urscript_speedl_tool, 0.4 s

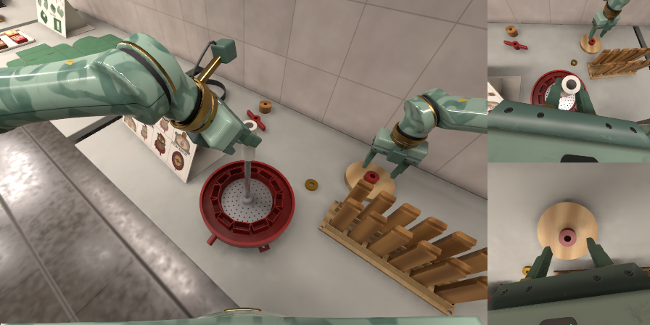R 395 507 374, 0 100 0, 88 0 -48, 67. L 9 285 288, 57 74 36, 54 0 -84, 26. Base. Head -1 52. Camera 1436, 0 79 62, 100 0 0

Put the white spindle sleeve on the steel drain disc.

speedl(in_tool([0.000, 0.000, 0.000, 0.00, 0.00, 0.00]), a=5) # right
rq_move(100) # right
speedl(in_tool([-0.020, 0.000, 0.023, 0.00, 0.00, 0.00]), a=5) # left
rq_move(218) # left
set_base([0.000, 0.000, 0.000])
set_head([0.00, 0.00])
